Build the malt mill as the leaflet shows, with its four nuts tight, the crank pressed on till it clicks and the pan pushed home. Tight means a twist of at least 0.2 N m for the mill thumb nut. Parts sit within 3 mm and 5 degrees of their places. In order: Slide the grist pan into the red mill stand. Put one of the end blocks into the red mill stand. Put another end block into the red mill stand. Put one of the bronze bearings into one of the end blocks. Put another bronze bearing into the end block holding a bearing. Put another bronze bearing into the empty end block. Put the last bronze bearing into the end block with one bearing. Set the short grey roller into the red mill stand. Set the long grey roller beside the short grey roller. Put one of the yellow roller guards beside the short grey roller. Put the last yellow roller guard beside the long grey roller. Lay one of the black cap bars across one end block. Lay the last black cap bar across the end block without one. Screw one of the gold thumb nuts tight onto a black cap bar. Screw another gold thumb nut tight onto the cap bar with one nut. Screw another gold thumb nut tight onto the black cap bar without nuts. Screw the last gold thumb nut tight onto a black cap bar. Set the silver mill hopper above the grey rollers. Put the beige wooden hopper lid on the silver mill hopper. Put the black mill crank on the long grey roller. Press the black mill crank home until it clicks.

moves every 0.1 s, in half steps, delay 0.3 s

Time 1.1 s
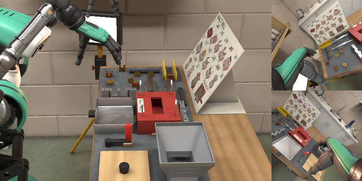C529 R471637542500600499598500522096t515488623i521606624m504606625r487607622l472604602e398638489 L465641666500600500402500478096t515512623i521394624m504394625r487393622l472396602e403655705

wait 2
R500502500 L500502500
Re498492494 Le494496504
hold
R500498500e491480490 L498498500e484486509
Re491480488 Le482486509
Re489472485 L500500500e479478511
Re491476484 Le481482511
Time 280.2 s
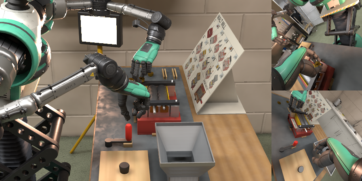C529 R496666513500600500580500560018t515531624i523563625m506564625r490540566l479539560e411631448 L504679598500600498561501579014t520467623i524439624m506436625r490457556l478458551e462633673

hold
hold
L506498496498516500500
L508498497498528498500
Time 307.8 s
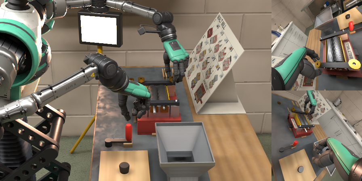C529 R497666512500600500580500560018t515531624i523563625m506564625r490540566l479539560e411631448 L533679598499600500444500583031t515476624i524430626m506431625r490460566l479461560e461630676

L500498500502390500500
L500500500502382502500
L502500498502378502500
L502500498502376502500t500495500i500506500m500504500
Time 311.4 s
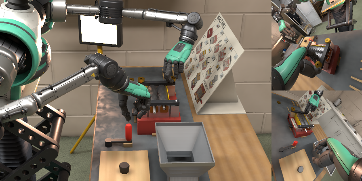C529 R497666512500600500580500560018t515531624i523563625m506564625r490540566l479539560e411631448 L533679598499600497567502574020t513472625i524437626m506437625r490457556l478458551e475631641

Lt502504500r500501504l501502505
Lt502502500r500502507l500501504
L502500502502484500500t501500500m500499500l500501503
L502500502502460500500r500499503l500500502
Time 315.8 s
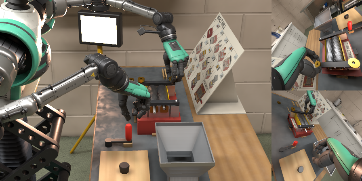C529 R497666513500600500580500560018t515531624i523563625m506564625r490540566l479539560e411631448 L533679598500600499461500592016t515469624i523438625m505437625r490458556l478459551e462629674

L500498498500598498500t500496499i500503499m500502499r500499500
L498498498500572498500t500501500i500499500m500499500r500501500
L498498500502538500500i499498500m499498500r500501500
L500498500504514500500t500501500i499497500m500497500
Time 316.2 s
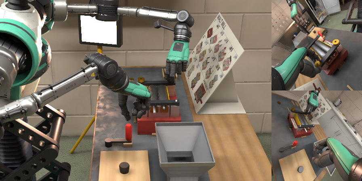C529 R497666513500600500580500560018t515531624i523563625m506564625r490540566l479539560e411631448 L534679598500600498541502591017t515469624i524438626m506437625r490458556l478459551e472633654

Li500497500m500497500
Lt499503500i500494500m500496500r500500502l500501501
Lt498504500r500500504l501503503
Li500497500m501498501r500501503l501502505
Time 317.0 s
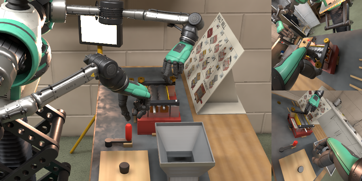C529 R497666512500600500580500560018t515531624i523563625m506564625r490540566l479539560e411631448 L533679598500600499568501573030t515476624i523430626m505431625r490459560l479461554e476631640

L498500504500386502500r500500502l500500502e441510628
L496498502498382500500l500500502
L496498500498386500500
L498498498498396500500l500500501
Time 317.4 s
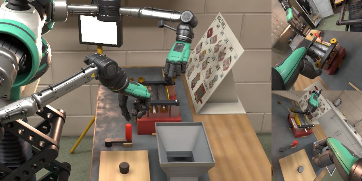C529 R497666512500600500580500560018t515531624i523563625m506564625r490540566l479539560e411631448 L534679598500600500533501594031t515477624i523430626m506430625r490460565l479460558e471633656

L500498498498404500500e471468540
L498498498498408500500
L498500498498408500500e491500509
L498500498500408500500
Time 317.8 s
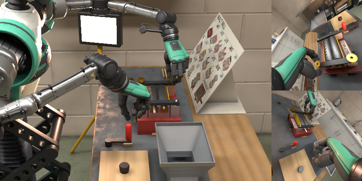C529 R497666513500600500580500560018t515531624i523563625m506564625r490540566l479539560e411631448 L534679598500600500456500590031t515477624i523430626m506430625r490460566l478460559e461631675

L500500500500400502500
L502498500502390502500
L502500500502380502500
L500500498502376502500t500499500i500502500m500501500
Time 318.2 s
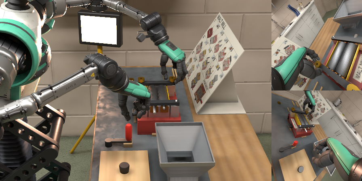C529 R497666513500600500580500560018t515531624i523563625m506564625r490540566l479539560e411631448 L533679598500600498411501545031t515477624i523430626m506430625r490460566l478461560e460629677

L500500500504374502500t500495500i500505500m500505500e555504400
L500498500504376502500i500505500
L500498498504392502500t500495500i500506500m500505500e537492402
L498500498504416502500t499500500i500506500m500505500e525474422
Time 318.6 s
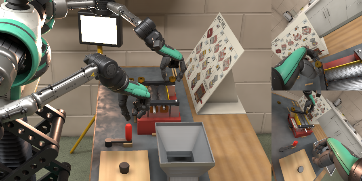C529 R497666513500600500580500560018t515531624i523563625m506564625r490540566l479539560e411631448 L534679598500600497406499466031t515477624i523431626m506430625r490460566l478461560e467630666

L498498500502450502500t500501500i500506500m500505500e515470451
L496498502502478502500t500495499i500503499m500502499
L496498500t501485496i499506497m499506497r500500498l501500498
Lt502477493i498510496m499509496r500500497
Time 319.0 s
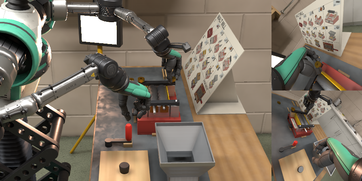C529 R497666512500600500580500560018t515531624i523563625m506564625r490540566l479539560e411631448 L534679598501600498455499411021t515472625i523437626m507435626r490460566l478461560e474629647

L498498500500518500500t502478493i498511496m499510496r500500497l501500497e497482516
L498498502500542500500t502479493i498512496m500511496r500500497e491470538
L498498502498576500500t501483495i498511497m500509497r500500497l501500498
L498500502498604500500t500485495i498510497m500507497r500500497l500500498
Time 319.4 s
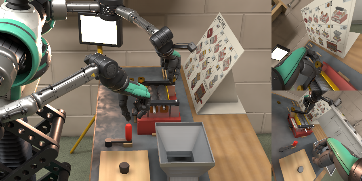C529 R497666512500600500580500560018t515531624i523563625m506564625r490540566l479539560e411631448 L534679598501600499464499407017t515470624i524439625m506437625r490460564l479461558e475627644

L498500502498620500500t501482494m500508496r500500497l500500498
L498500500500624498500t501480493i498511496m500509496l500500498
L496500500500624498500t501478492i498512495r500499497l500499498e446502589
L496500500498622498500l500499498
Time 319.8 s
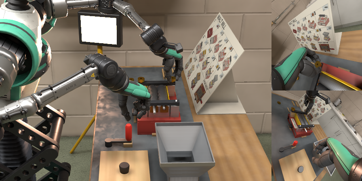C529 R497666512500600500580500560018t515531624i523563625m506564625r490540566l479539560e411631448 L534679598500600498425499434016t516470624i524439626m506438625r490460561l479460555e472622656

L498498500498612498500t500479493m500510496l500499498
L498498500498600498500i497513496r499499499
L500498500498592498500
L500498502496590498500
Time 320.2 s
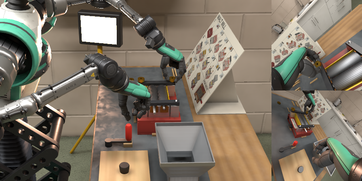C529 R497666513500600500580500560018t515531624i523563625m506564625r490540566l479539560e411631448 L534679598500600499401500515016t516469624i525439625m506437625r490459558l479460553e463623674

L500498502496590498500t502480493r500498499l500499499
L502498500498592500500
L502498500500600500500
L502498500500612498500
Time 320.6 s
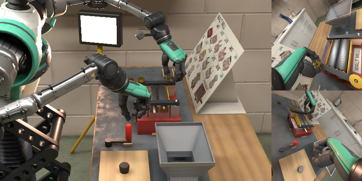C529 R497666512500600500580500560018t515531624i523563625m506564625r490540566l479539560e411631448 L533679598500600499432501573016t514469624i524439626m506437625r490458557l478459551e460626678

L500498500498620498500
L500498500498620500500t501484495i498510497m500509497
L500498498498602500500t500494499i499504499m500503499
L500498498500578500500t500501500i500499500m500499500
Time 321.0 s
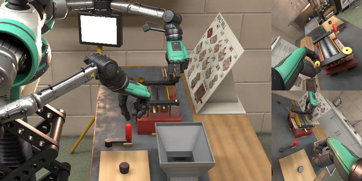C529 R497666513500600500580500560018t515531624i523563625m506564625r490540566l479539560e411631448 L534679598500600500496500600016t515469624i524439626m506437625r490457556l478458551e466632668

L498498498502546500500t499501500
L498498500t499501500i500499500m500498500
Lt499501500i500498500m500497500
Lt499504500i500494500m500495500r500501501l500500501
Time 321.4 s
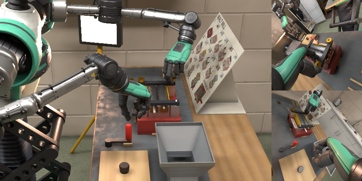C529 R497666512500600500580500560018t515531624i523563625m506564625r490540566l479539560e411631448 L534679598500600498562502578018t516470624i525438626m506436626r490457556l478458551e475631644

Lt499505500i499493500r500502503l500502504
Lt500503500r500503505l501503504
Lm501499500r500501506l501501503
L500500500500490500500i500500499r500501504l501500502
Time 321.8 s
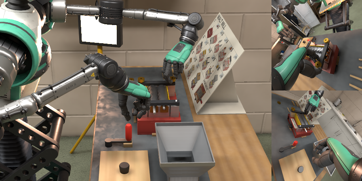C529 R497666513500600500580500560018t515531624i523563625m506564625r490540566l479539560e411631448 L533679598500600498568501573024t515473625i525435626m506433625r490457556l478458551e476631640

L500500500500466500500l500500502
L500500502500436500500r500500502e474512594
L500500502500404502500r500500502l500500502
L498498502498386502500r500500502e443508628
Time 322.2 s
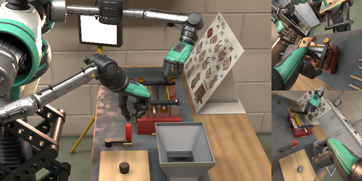C529 R497666512500600500580500560018t515531624i523563625m506564625r490540566l479539560e411631448 L534679598500600499567501575031t515476624i524430626m506430626r490459562l478460555e475631641

L496498502498382502500r500500502l501500502
L496498500498386500500
L498498498498396500500e458474563
L498498498498404500500l500500501
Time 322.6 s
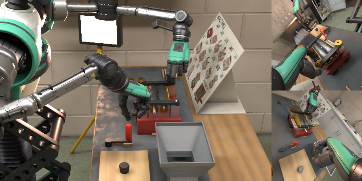C529 R497666513500600500580500560018t515531624i523563625m506564625r490540566l479539560e411631448 L534680598500600500513500599031t515476625i524430625m507430626r490460565l478460557e469633662

L498498498498408500500
L498498498498408500500e491504509
L500498500500408500500
L500500500500398500500
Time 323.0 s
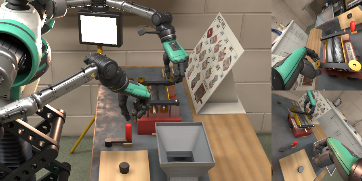C529 R497666512500600500580500560018t515531624i523563625m506564625r490540566l479539560e411631448 L533679598499600500442500581031t515476625i524430625m507430626r490460566l479461559e460629677

L502500498502388500500
L502500498502380502500
L502500498502378502500t500498500m500502500
L500500500502376502500t500495500i500504500m500506500e553504401
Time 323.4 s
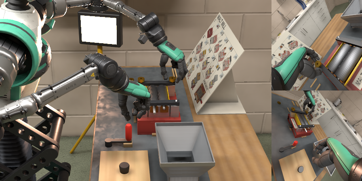C529 R497666513500600500580500560018t515531624i523563625m506564625r490540566l479539560e411631448 L533679598500600498404500528031t515476625i524430625m507430626r490460566l478461559e461629676

L498500500502376502500t500495500
L498498500504392502500t500495500i500504500m500506500e537492402
L496500500504416504500t500500499i500504501m500506500e528474420
L498498500502448502500i500504500m500501499e515470451
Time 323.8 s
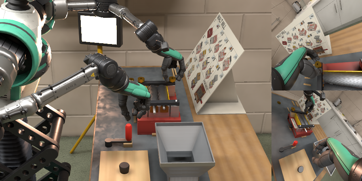C529 R497666512500600500580500560018t515531624i523563625m506564625r490540566l479539560e411631448 L534679598501600497416499446027t515474625i524431625m507433626r490460566l478461559e470631661

Lt500501500i500505500
hold
Lt501494499i499504499m499506499r500500499
L500498498500518502500t502485496i498508497m499510497r500500497l500500498e497480512
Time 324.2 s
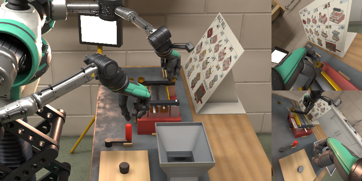C529 R497666512500600500580500560018t515531624i523563625m506564625r490540566l479539560e411631448 L534679598501600499461499408021t515473624i524436626m507437626r490460566l478461559e475627645

L500500498500542500500t503478493i498512496m499512496l501500497e492470534
L498500500500574500500t502479493i498512496r500500497
L498500500500602500500i498512496m500511496r500500497l501499498
L498500500498618500500t501485496i498510497m500508497r500500497l501500498
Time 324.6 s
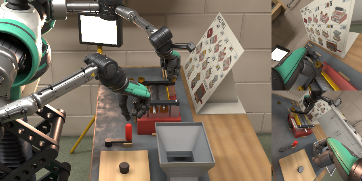C529 R497666513500600500580500560018t515531624i523563625m506564625r490540566l479539560e411631448 L534679598501600499459499409018t515471624i524438626m506439625r490460565l478461559e475626645

L498500500498624498500t501483495i499511496m500509496r500500497l500500498
L496500498498624498500t501481494i499512496m500510496r500500497l500500498e446502589
L496500498498622498500t501479493i498513495m500511495l500500498
L496500500498612500500i497513496r500499498l500499498
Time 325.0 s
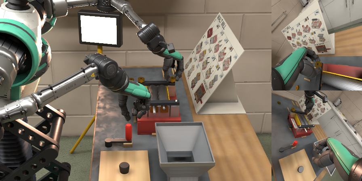C529 R497666513500600500580500560018t515531624i523563625m506564625r490540566l479539560e411631448 L534679598500600499412500452017t515471624i523438626m506440625r490460561l479460556e470622661

L496500500498600498500r500499498l500499498
L496500500498590498500
L498500500498588500500
L498500500498588500500t501480493r499499499l500499499
